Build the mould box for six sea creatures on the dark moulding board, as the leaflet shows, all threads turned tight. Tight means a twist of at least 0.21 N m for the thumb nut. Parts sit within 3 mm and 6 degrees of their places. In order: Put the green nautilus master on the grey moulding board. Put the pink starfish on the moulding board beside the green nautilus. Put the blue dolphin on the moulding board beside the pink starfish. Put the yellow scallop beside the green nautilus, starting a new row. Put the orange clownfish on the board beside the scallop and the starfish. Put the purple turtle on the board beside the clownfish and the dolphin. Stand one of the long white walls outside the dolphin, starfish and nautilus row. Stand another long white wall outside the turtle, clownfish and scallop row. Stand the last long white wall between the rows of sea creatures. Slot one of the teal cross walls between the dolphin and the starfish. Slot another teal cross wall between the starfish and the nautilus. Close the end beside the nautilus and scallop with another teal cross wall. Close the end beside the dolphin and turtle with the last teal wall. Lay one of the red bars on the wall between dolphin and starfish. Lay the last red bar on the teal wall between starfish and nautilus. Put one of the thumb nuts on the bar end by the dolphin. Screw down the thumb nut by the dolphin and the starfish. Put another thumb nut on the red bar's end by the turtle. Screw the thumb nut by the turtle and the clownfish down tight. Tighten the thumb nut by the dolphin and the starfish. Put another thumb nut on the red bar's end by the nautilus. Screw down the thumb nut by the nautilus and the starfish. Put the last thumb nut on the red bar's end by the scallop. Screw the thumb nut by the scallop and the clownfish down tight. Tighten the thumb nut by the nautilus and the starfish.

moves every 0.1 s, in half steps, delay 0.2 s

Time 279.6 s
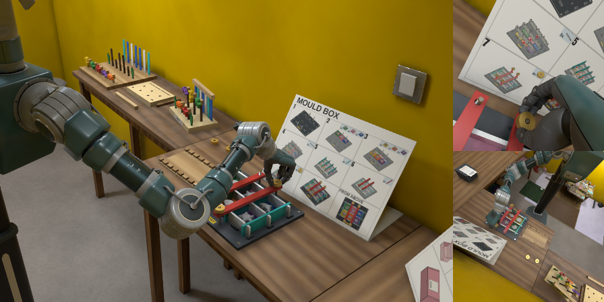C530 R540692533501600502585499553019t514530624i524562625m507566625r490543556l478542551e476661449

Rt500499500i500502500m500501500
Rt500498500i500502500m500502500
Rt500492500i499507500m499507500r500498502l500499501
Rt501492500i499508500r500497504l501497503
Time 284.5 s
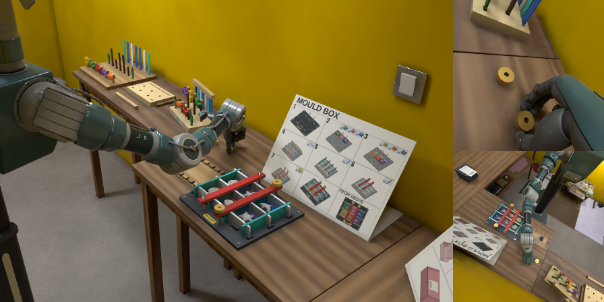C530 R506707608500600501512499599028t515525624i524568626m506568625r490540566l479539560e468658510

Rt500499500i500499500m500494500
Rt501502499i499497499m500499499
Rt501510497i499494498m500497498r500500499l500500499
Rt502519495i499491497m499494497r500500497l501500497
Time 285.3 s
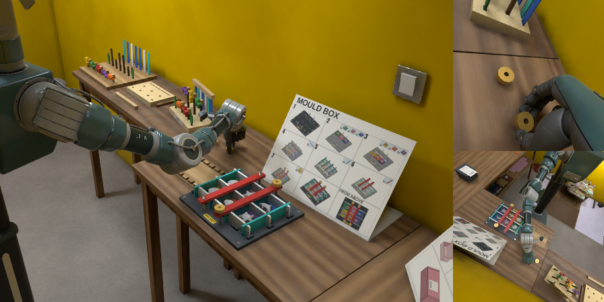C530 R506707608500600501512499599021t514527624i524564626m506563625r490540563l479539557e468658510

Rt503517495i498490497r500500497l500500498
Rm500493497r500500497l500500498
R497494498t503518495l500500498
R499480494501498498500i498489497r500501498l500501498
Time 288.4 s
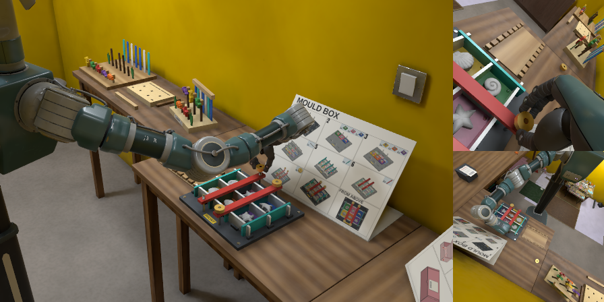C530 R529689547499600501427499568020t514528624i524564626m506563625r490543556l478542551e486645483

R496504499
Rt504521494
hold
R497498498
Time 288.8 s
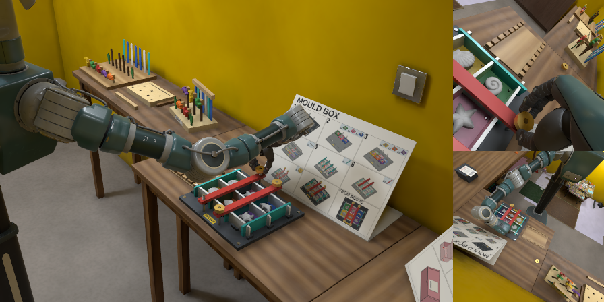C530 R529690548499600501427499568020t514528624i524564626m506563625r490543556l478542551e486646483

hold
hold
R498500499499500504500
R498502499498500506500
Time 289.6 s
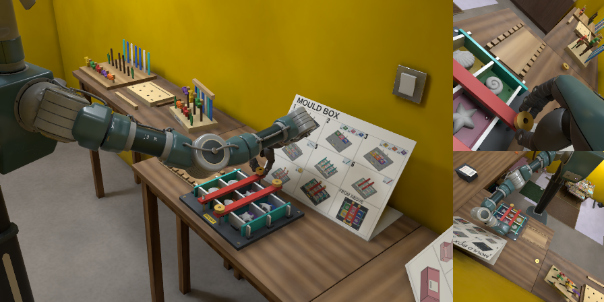C530 R529692548496600501427497568020t515528624i524564626m506563625r490543556l478542551e486645486

Ri497486495
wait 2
Rt501510497i499493498m500496498
Rt501500500i501500500m500499500
Rt500499500i501501500m500501500
R496500499t500498500i500501500m500501500
Rt500498500i500502500m500502500
Rt500497500i499502500m500503500
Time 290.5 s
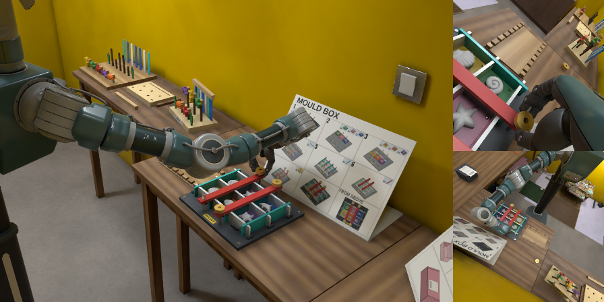C530 R529692548497600501427497568024t515527624i524566626m506565625r490543556l478542551e486645486

Rt500496500i500505500m500505500r500498504l500499503
Rt500498500r500499503
Ri500502499r500498507l501498506
Rr500500504l500499504
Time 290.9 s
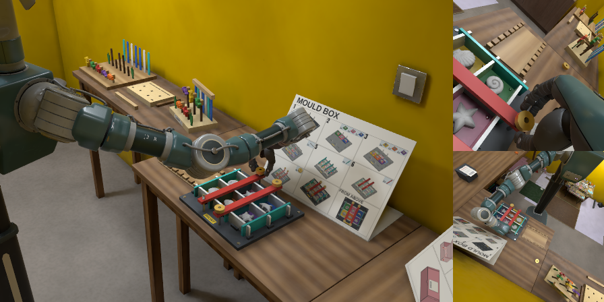C530 R529692547497600501427497568031t515523624i524570626m506569625r490542558l478541552e486645486

Rr500500504l500500503
Rr500500502l500500502
Rr500500502
hold
Rr500499501l501500501
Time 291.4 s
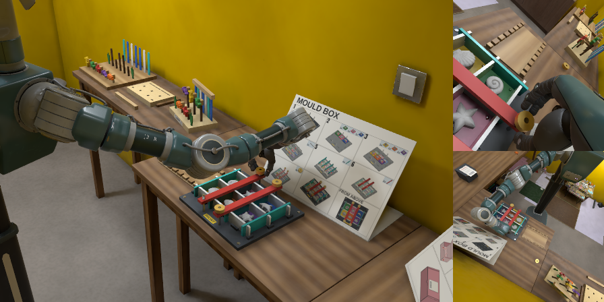C530 R529692548497600501427497568032t515523624i524571625m506570625r490541564l478540558e486645486

R497496501r500499501
R506496509502500497500
R515494520503500492500r500499501l500499501
R506494526
R490496522
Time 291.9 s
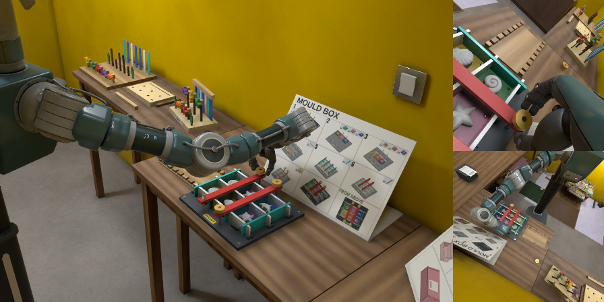C530 R531692549498600501427497568032t515523624i524571625m506570625r490541565l479540559e486644487

R465500490
R449500457e496548412
R463500438
R494500445t507505500
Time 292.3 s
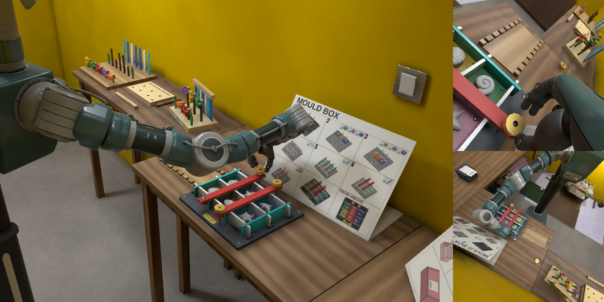C530 R528691551500600502427499568034t510521624i524571625m506570625r490540566l478539560e486645488

R529498479
R543498518t501501500
R547498545
R529498549m499492498
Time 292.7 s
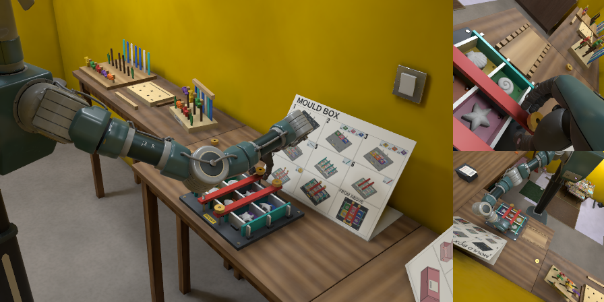C530 R529691543500600502427498568035t515523624i524571625m507576626r490540566l478539560e486648477

R495496543i499494500m500495499
R461498517i499494500m500499500
R444498478i500498500
R444500447i500500499
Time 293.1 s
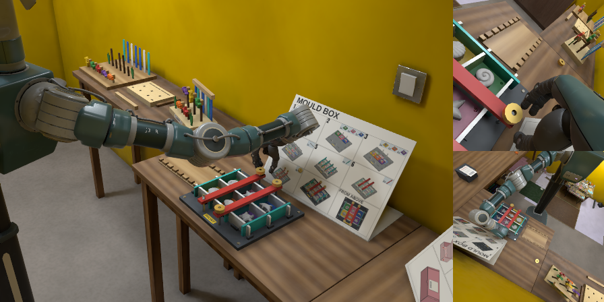C530 R532692552499600502427498568032t515523624i524571625m506569625r490540566l478539560e487640492

R474500443i500501500
R510498458t504505500
R539498496
R545498529t500501500
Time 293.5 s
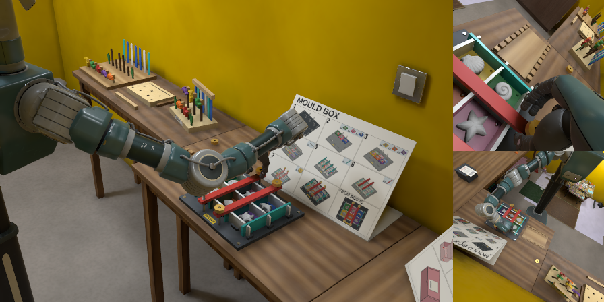C530 R526691543500600502427499568032t515522624i524570625m506570625r490540566l478539560e485650476

R543498550
R517498549m499492498
R484498537i498494499m500497499
R453498501m501500500
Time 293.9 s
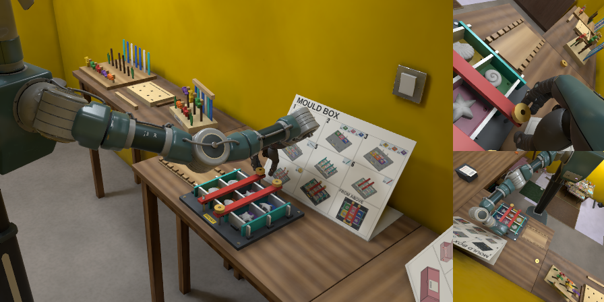C530 R533692549499600502427498568034t515524624i525575626m506571626r490540566l478539560e487642488

R440498463i500499500m500501500
R455498442
R489500446t506504500
R524498473
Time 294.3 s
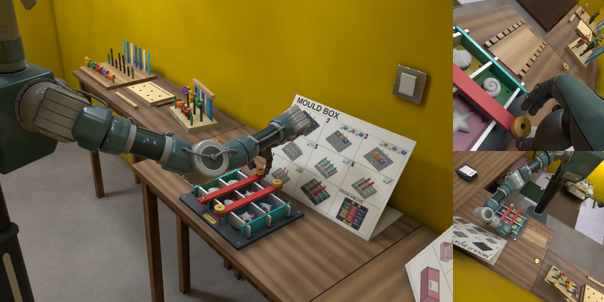C530 R526692547500600502427499568036t511519625i523570625m506570625r490540566l478539560e485648483

R542500510t501501500
R545498541
R536498550t499500500m499493499
R505496545m500493499
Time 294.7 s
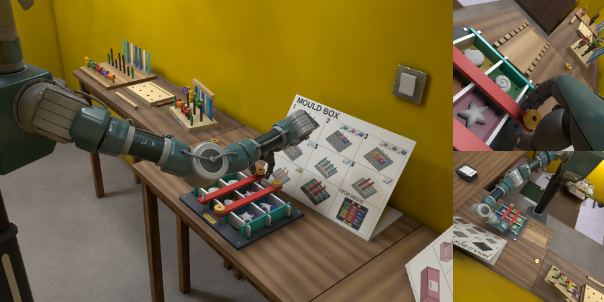C530 R530692544499600502426498568035t516523625i524570626m507577626r490540566l478539560e486647480

R468498524i499494499m500498500
R444498486m500501500e495552431
R441500452i500500499
R468500441t503501500i500501500m500501500
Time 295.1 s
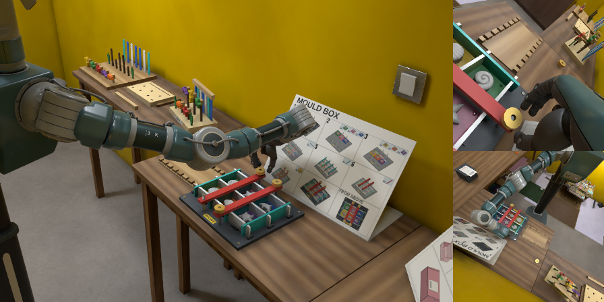C530 R530692552500600502427499568031t515523625i524570625m506569625r490540566l478539560e486642491

R503500453t506505499
R537498489t502502499
R546498525
R546496546t499500500
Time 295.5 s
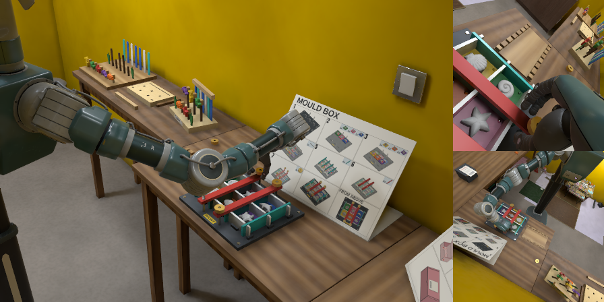C530 R527692542500600502427499568032t515523624i524571625m506571625r490540566l478539560e485649475

R523498548m499492499
R489498541i498494499
R457500509i499495499m500499500
R443498470i500499500
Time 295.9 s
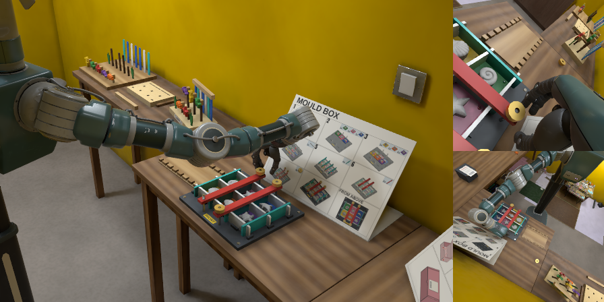C530 R533692551499600502427498568032t515523624i524572626m506570625r490540566l478539560e487640491

R450498443m500501500
R480500445t505503500
R517498465t504504500
R541498504t501501500
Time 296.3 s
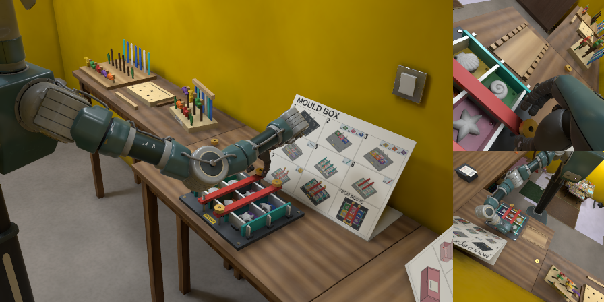C530 R525692545500600502427499568033t513522624i524570625m506570625r490540566l478539560e485649479

R545498536
R541498550m499494499
R511498544m499493498
R475498529i498494499m500498499
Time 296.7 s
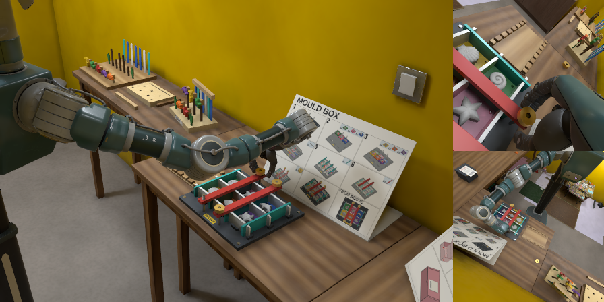C530 R532692547499600502427498568035t515524624i525575626m507573626r490540566l478539560e486645484

R449498493
R441498459i500499500
R462500442i500501500
R495500448t505505500m500501501
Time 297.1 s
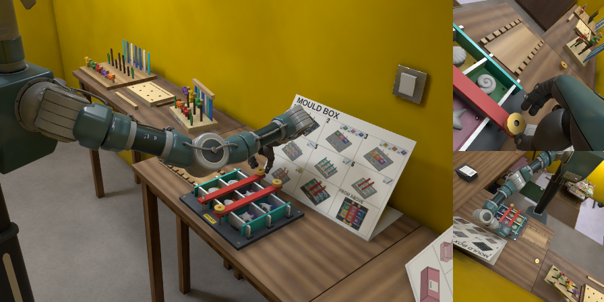C530 R528692550500600502427499568034t511521624i523570625m506570625r490540566l478539560e486645488

R529498479
R545498516
R547498545
R529498549m498492498
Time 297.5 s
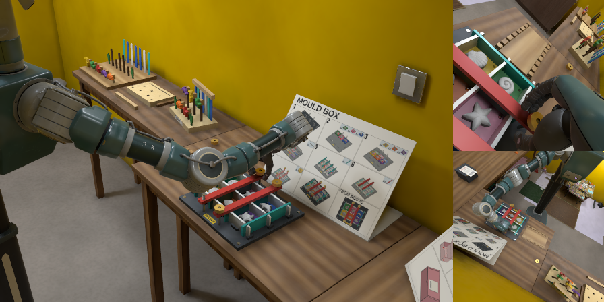C530 R529692542499600502427498568034t515524624i523571625m508575626r490540566l478539560e485649477

R496498544i499494499m499494498
R463498518t500499500i499494499m500499499
R444498478i500498500e495554423
R444500447
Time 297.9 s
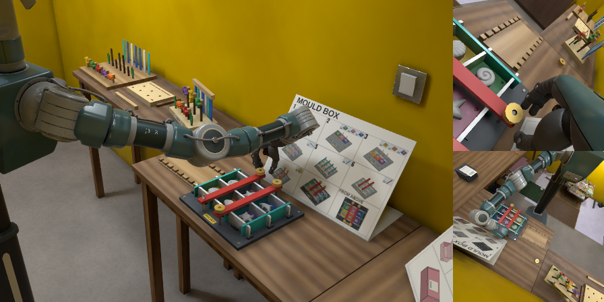C530 R532692552499600502427498568031t515524624i523571625m506569625r490540566l478539560e486641492

R474500443i500501501m500501501
R510498461t504505500
R538496497t501502500
R545498529
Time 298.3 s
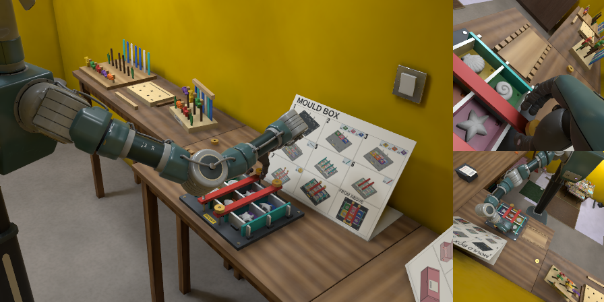C530 R526692543500600502427499568033t515522624i523570626m506571625r490540566l478539560e485650476

R545498548m499495499
R517498546m499492498
R482496536i499493499m500497499
R453498501
